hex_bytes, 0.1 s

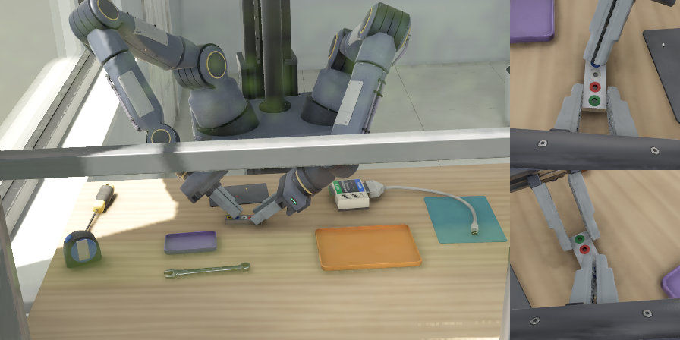R -83 833 1511, 69 63 -35, -46 0 -89, 2. L -32 842 1505, -78 62 10, 12 0 99, 24. Base. Camera 863, -2 44 90, 100 5 0

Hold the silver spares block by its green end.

804804801800800800DF2800800800800800800FF6800800800
